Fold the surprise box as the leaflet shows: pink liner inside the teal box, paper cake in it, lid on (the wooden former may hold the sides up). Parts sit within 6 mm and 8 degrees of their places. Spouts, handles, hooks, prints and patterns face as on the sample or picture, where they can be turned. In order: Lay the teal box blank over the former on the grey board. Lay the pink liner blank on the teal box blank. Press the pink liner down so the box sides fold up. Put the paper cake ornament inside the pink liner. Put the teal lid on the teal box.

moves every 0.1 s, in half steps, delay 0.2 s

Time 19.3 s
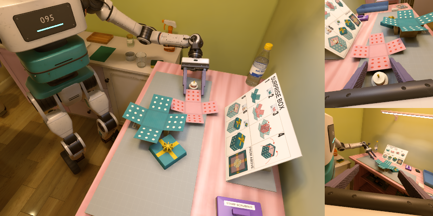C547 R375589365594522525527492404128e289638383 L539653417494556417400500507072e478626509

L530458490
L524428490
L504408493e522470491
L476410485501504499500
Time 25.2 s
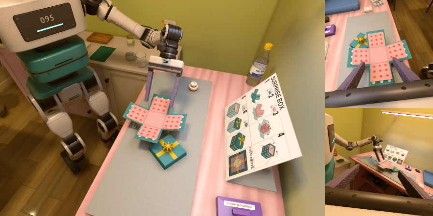C547 R375589365594522524527492404128e289638383 L498636380484581444404500527072e486617480

L488510455524498492465
L492510468517498494500
L497518483
L497526494501500499500
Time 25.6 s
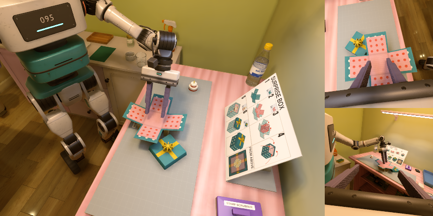C547 R375589365594522524527492404128e289638383 L495638370488590459404500526051e484610465

L500530500
L500530500
L500532500
L499534501
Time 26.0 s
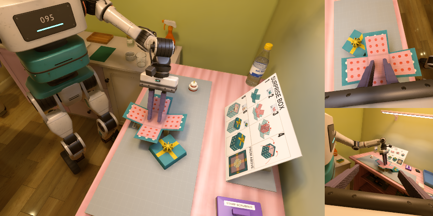C547 R375589365594522525527492404128e289638383 L495644369489591461403500526018e483610462

L500540503
L500550503
L500560503
L500550503
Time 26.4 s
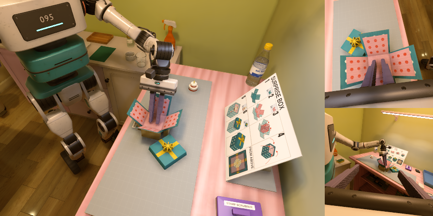C547 R375589365595522525527492404128e289638383 L495648369490591460403501526016e482613463

L500526503
hold
hold
hold
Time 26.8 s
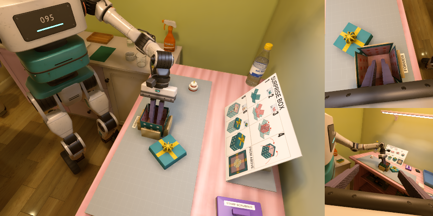C547 R375589365594522525527492404128e289638383 L495655369489591460404500526016e482615464

L500472500503498500530
L501436501503496500500e507476484
L506408506501494499500
L512402517503492500500
L529418539504490499500
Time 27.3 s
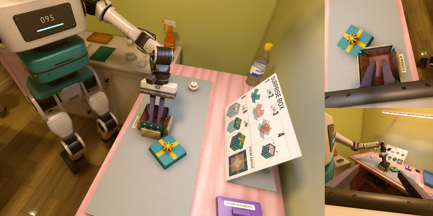C547 R375589365594522525527492404128e289638383 L495646369490592461403500524041e483611462

L548444563504490499500
L558474578504492501500
L562500585504492501500e518504559
L564514587503492500500e518502570
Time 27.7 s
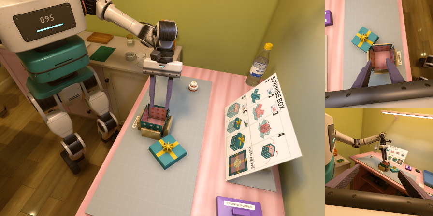C547 R375589365594522525527492404128e289638383 L503630379494593463401501517046e488604468

L564518587504492499500e518492576
L564516587504492499500
L562516585503492500500
L564516587504492501500
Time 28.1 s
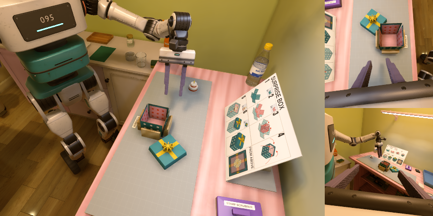C547 R375589365594522525527492404128e289638383 L517633398497594465401500511046e492604484

L562518588504492501500
L562516585504492499500
L560516582504492499500
L549512567503494500500
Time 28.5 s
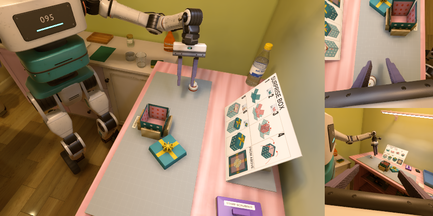C547 R375589365594522525527492404128e289638383 L529636415498594467400500506046e493603494

L536510549503496500500
L519506527
hold
hold
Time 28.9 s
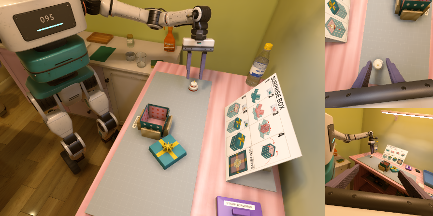C547 R375589365594522525527492404128e289638383 L540639430499595469400500501046e493601503

hold
L500524497
L500546497500498500500
L500552500
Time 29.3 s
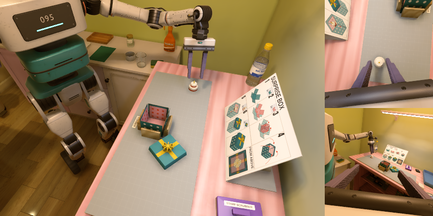C547 R375589365594522525527492404128e289638383 L541639431500595469400500501046e493601503

L500542500e492522506
L500526500
hold
hold
